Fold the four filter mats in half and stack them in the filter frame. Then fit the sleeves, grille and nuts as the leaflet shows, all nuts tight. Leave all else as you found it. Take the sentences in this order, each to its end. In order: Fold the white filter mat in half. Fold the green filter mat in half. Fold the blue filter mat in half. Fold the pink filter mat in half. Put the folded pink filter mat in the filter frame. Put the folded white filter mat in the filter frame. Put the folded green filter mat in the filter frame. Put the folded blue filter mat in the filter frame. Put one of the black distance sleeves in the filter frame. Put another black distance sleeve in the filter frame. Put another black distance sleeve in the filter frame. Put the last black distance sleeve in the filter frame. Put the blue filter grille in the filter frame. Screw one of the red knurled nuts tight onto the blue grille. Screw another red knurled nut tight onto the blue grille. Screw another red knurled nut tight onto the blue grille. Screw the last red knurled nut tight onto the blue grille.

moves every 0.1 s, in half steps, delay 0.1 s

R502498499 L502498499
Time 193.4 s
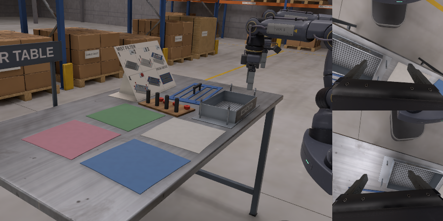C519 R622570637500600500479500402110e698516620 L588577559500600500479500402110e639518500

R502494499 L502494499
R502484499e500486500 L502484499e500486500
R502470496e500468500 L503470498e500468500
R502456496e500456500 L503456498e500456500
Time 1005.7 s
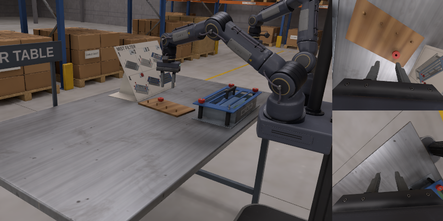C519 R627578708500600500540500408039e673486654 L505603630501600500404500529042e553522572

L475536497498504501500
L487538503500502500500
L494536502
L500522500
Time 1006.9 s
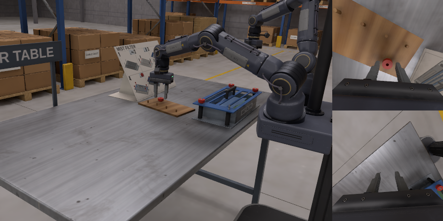C519 R627578708500600500540500408039e673486654 L498617630500600500406500533042e549533575

L503514500501502502500
hold
L502500496500500500500
hold
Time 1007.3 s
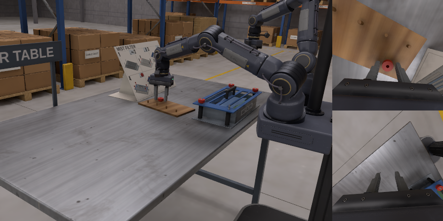C519 R627578708500600500540500408039e673486654 L498619630500600500406500534042e548534575

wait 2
L502498499500500500460
L502498499500500500460
L502500499500500500460
L500500497500500500466
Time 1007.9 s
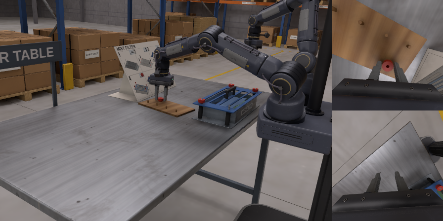C519 R627578708500600500540500408039e673486654 L498619630500600500406500534029e548534575

hold
hold
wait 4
L502480499
L503460498
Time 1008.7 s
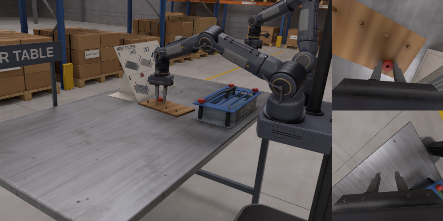C519 R627578708500600500540500408039e673486654 L498619630500600500406500534028e548534575

L503446498
L505444496
L507446492
L513448487
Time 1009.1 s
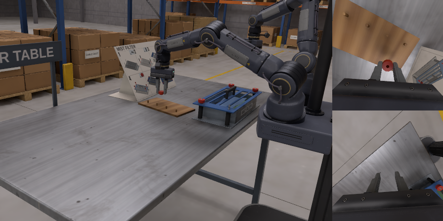C519 R627578708500600500540500408039e673486654 L499609630500600500406500534028e550529574

L526452475500502500500
L541452462500504500500
L553454448500504500500
L561458442500506500500
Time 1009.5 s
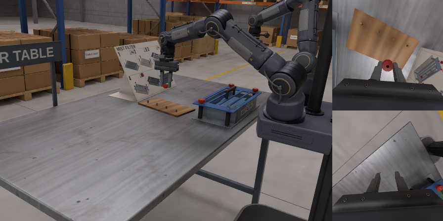C519 R627578708500600500540500408039e673486654 L505599624499600500406499535028e553518568

L564468436500506500500
L567478437499506498500
L567486437499506498500
L568490438499506498500
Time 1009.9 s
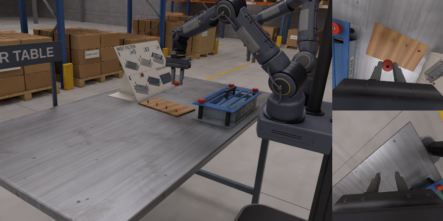C519 R627578708500600500540500408039e673486654 L518593612499600500408499539028e560503555

L572490436500506500500
L572492436500506500500
L573494437499506498500
L571496439499506498500
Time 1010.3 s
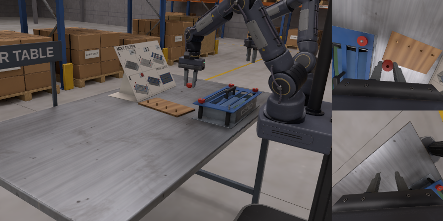C519 R627578708500600500540500408039e673486654 L533591599499600500410499543028e569493543

L571496439500506500500
L571496439500506500500
L567498442499506498500
L565500444499506498500
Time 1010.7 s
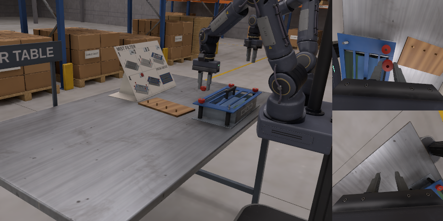C519 R627578708500600500540500408039e673486654 L548591586499600500412499547028e578487532

L560500447
L559502449500504500500
L554504452
L552506453500504500500
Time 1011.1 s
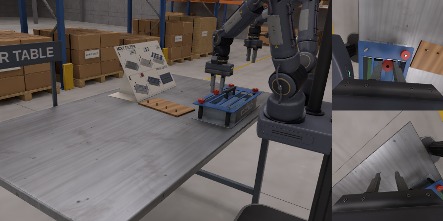C519 R627578708500600500540500408039e673486654 L560592576499600500414499550028e587484522

L547504460
L543504464499502498500
L538504467499502498500
L532504472
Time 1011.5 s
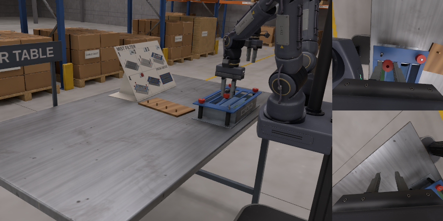C519 R627578708500600500540500408039e673486654 L569593568499600500414500552028e595483515

L521504481502502499500
hold
hold
L502498499
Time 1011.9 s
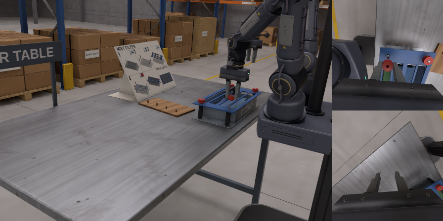C519 R627578708500600500540500408039e672486654 L573593565500600500415500553028e599483511

hold
hold
L498504494
L494510489
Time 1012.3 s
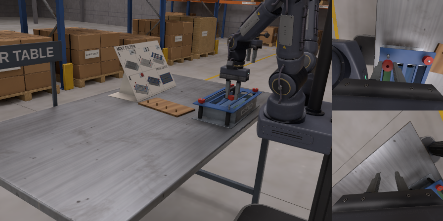C519 R627578708500600500540500408039e673486654 L573593565500600500415500553028e599483511

L494512487
L496512488
hold
L499502496498500501500
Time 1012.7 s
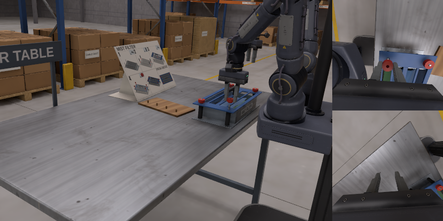C519 R627578708500600500540500408039e673486654 L571596563500600500415500553028e598483512

hold
hold
hold
L502502499
L502504499
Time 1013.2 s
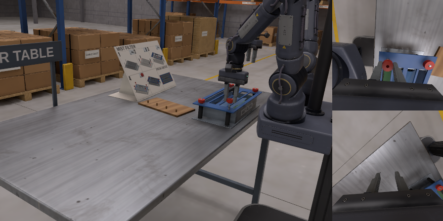C519 R627578708500600500540500408039e673486654 L571596562500600500415500553028e598483512

L502504499
L502504499
L502504499
L500504497
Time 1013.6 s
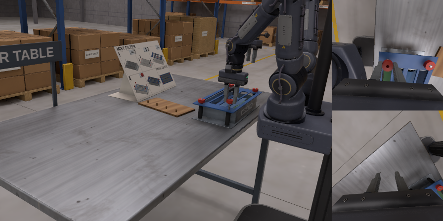C519 R627578708500600500540500408039e673486654 L571597563500600499415500553028e597483513

L500504497
L502506499
L502506499
L502504499
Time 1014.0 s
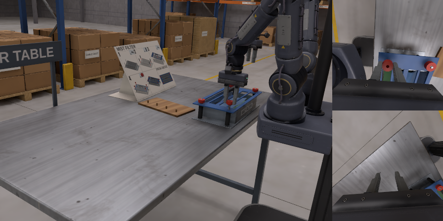C519 R627578708500600500540500408039e673486654 L571598563500600500415500553028e596483514

L502504499
L502504499
L502504499
L500504497
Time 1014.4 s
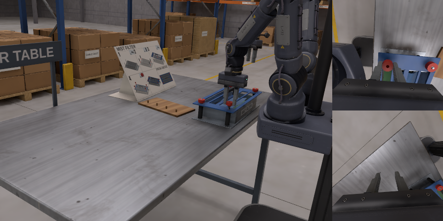C519 R627578708500600500540500408039e673486654 L571599563500600500415500553028e595483515

L500506497
L502506499
L502506499
L502504499
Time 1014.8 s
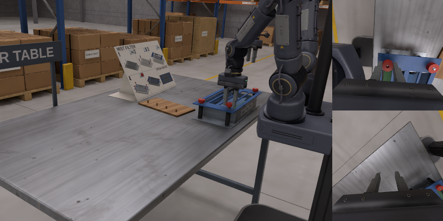C519 R627578708500600500540500408039e673486654 L571601563500600500415500553028e593484516

L503504498
L503504498
hold
hold
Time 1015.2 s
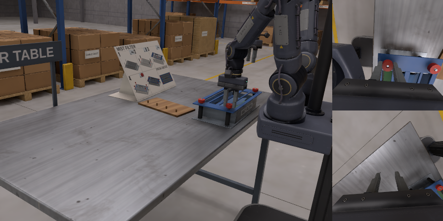C519 R627578708500600500540500408039e673486654 L571602563500600500415500553028e593484516

hold
hold
hold
hold
hold
L502500499500500500504
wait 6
L500500497501502502500
L500500497501512502500
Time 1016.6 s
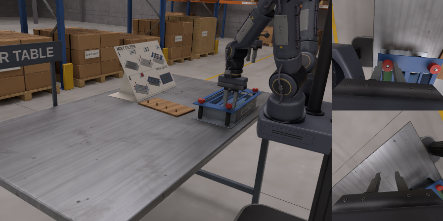C519 R627578708500600500540500408039e673486654 L571602563500600499415500553028e592484517

L500500497500524500500
L502500499500532500500
L502500499500532500500
L502500499500532500500
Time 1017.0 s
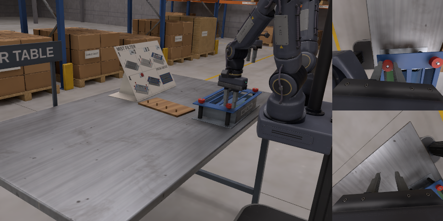C519 R627578708500600500540500408039e673486654 L571602563499600500426500567027e593484516

L502500499500532500500
L502500499500532500500
L502500499500532500500
L502500499500532500500
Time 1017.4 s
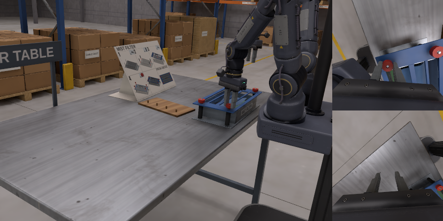C519 R627578708500600500540500408039e673486654 L571602563499600500443500582027e592484516

L500500500500532500500
L500500500500534500500
L500500500500532500500
L502500499500532500500
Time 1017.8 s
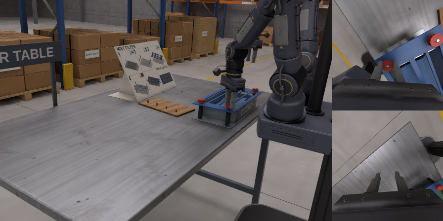C519 R627578708500600500540500408039e673486654 L571602563499600500464500593027e592484516

L502500499500532500500
L502500499500532500500
L502500499500532500500
L502500499500532500500
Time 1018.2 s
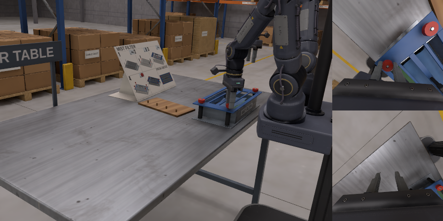C519 R627578708500600500540500408039e673486654 L571602562499600500486500599027e592484516

L502500499500530500500
L502500499500518500500
hold
hold
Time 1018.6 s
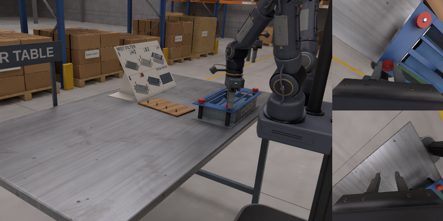C519 R627578708500600500540500408039e673486654 L571602562499600500503500600027e592484516

L502498499500506500500
L502500499500528500500
L502500499500550500500
L502500499500562500500
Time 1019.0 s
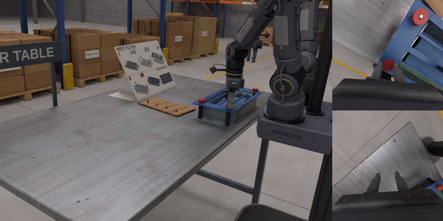C519 R627578708500600500540500408039e673486654 L571602562499600500516500599027e592484515

L502500499500566500500
L502500499500564500500
L502500499500558500500
L502500499500536500500
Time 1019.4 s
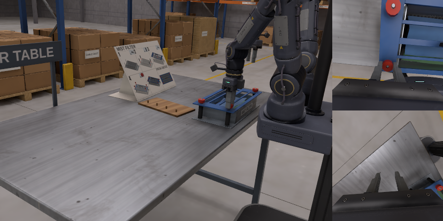C519 R627578708500600500540500408039e673486654 L571602562499600500558500581027e592484515

hold
L502498499500502500500
hold
hold
L502498499500500500516
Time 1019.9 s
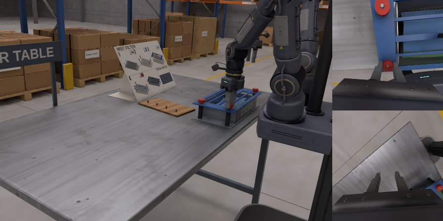C519 R627578708500600500540500408039e673486654 L571602562499600501567500575027e592484515

hold
hold
hold
hold
hold
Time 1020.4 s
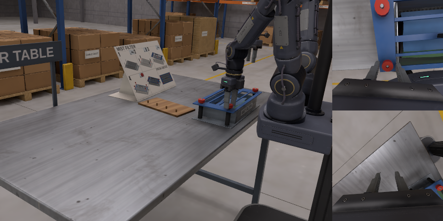C519 R627578708500600500540500408039e673486654 L571602562499600501567500575043e592484515

hold
L502500499500488500500
L502500499500446500500
L500500497500402500500
L500500497501378502500
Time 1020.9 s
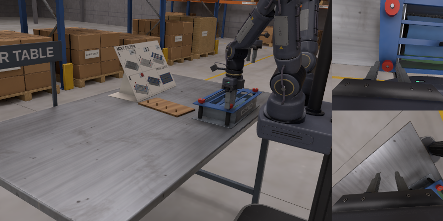C519 R627578708500600500540500408039e673486654 L571602562499600500546500589043e592484515

L500500497501376502500
L502498499500374500500
L502498499500378500500
L500500497500378500500
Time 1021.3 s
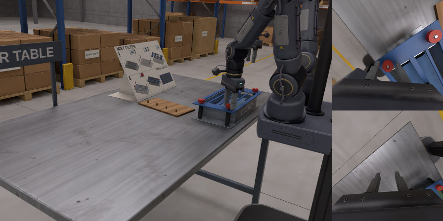C519 R627578708500600500540500408039e673486654 L571602562499600500459500591043e592484516

L500500497501376502500
L500498500501374502500
L502498499501372502500
L502500499502376499500
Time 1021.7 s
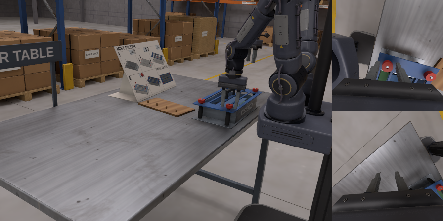C519 R627578708500600500540500408039e673486654 L571602562499600499403499526043e593484516

L502500499502374499500
L502498499500376500500
L502498499500388500500
L502500499500430500500
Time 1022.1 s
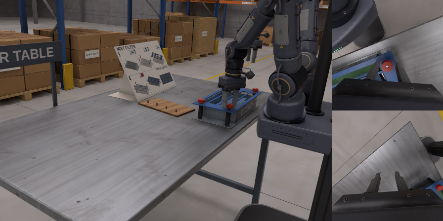C519 R627578708500600500540500408039e673486654 L571602562500600499420499440043e593483517

hold
L503500498501496502500
hold
hold
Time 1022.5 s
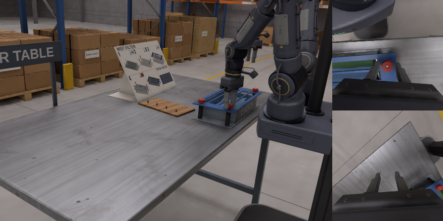C519 R627578708500600500540500408039e673486654 L571602562499600499434499425043e593483517

L502498499
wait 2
L502500499500500500495
hold
L502498499500500500495
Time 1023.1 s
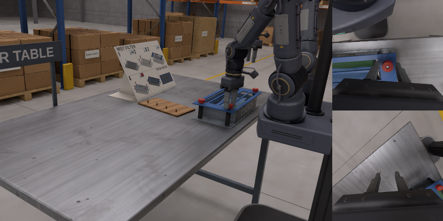C519 R627578708500600500540500408039e673486654 L571602562499600499434499425043e593483517

L502498499500500500495
hold
L502500499500500500495
L500500497500500500495
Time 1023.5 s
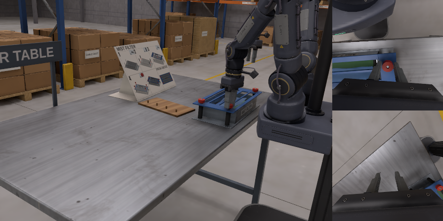C519 R627578708500600500540500408039e673486654 L571602562499600499434499425033e593483517

hold
L502498499500500500495
hold
hold
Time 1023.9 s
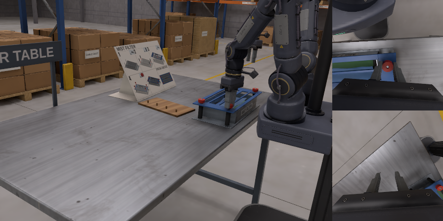C519 R627578708500600500540500408039e673486654 L571602562500600499434499425028e593483517

hold
L502498499500500500495
hold
L502498499500500500504
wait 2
L502498499500508500500
L502498499500536500500
L502498499500566500500
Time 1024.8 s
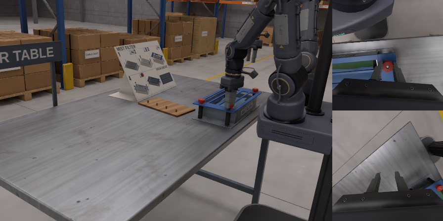C519 R627578708500600500540500408039e673486654 L571602562500600499430499429027e593483517

L502498499500580500500
L502498499500582500500
L502498499500584500500
L502498499500582500500
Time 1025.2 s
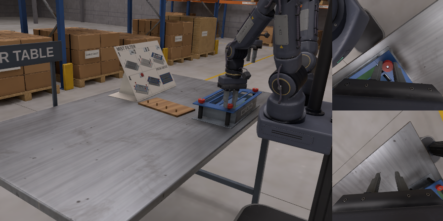C519 R627578708500600500540500408039e673486654 L571602562500600499402499478027e593483517

L502498499500582500500
L502498499500584500500
L502498499498582501500
L502498499500582500500
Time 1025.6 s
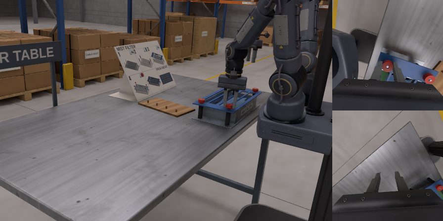C519 R627578708500600500540500408039e673486654 L571602562499600500407500537027e593484516

L502498499500582500500
L502498499501584502500
L502498499500582500500
L502498499500582500500
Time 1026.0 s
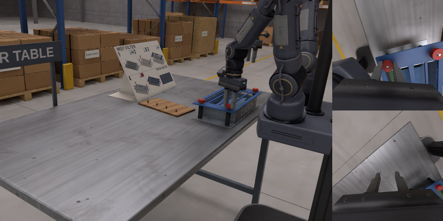C519 R627578708500600500540500408039e673486654 L571602562499600500443500582027e592484516

L502498499500584500500
L502498499500582500500
L502498499500582500500
L502498499500582500500
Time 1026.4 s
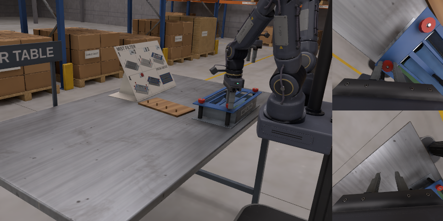C519 R627578708500600500540500408039e673486654 L571602562499600500500500600027e592484515

L502498499500582500500
L502498499500582500500
L502498499500576500500
L502498499500548500500
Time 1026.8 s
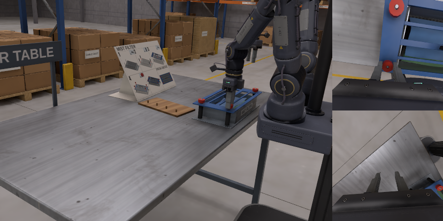C519 R627578708500600500540500408039e673486654 L571602562500600501556500583027e592484515

hold
hold
L502500499500500500516
hold
hold
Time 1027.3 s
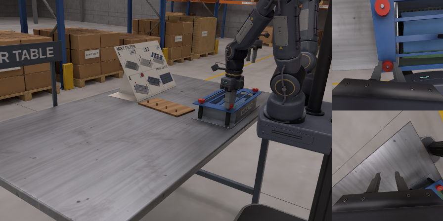C519 R627578708500600500540500408039e673486654 L571602562500600501567500575027e592484515

hold
hold
hold
L502498499500488500500
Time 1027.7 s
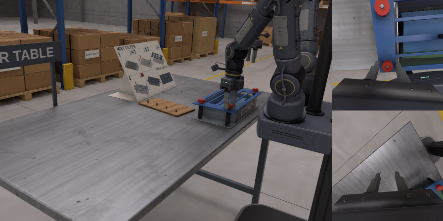C519 R627578708500600500540500408039e673486654 L571602563500600501567500575043e591484515

L502498499500446500500
L500498497501402502500
L500500497501380502500
L503500498500374500500
